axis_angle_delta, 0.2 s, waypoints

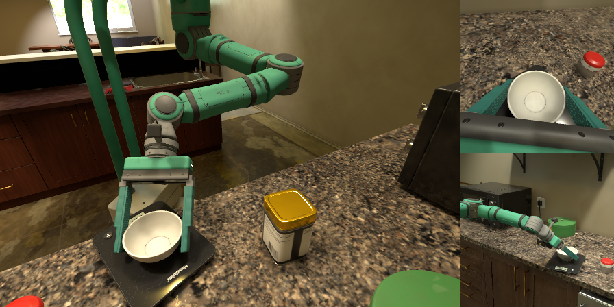R 271 -717 51, 21 -72 -66, -96 -28 0, 109. Camera 499 -946 408, -26 82 -50, 96 29 -3

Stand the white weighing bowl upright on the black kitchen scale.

position: 0.0 0.0 -0.1; rotation: -0.16 0.42 0.89 0.4; gripper: 12.8
